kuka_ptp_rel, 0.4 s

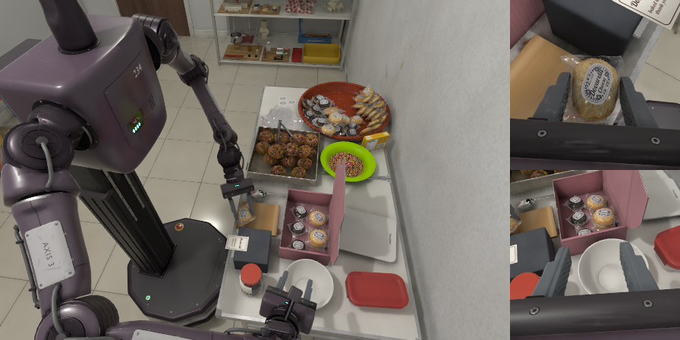R joints 50 50 -56 65 -66 35 -165, 558 -214 239, 12 85 -52, 99 -14 0, 50. L joints -5 44 -49 105 -16 -17 -157, 348 46 64, 37 -62 -69, -85 -52 0, 49. Torso joints 794. Base. Camera 539 -483 971, -17 62 -77, 97 23 -3

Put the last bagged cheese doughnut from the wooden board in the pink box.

R: PTP_REL {A1 0.15, A2 -0.14, A3 -0.14, A4 -0.29, A5 -0.08, A6 0.06, A7 -0.10}
L: PTP_REL {A1 -4.53, A2 2.75, A3 3.71, A4 10.88, A5 7.91, A6 -11.65, A7 7.51}
L: GRIP(48.1)
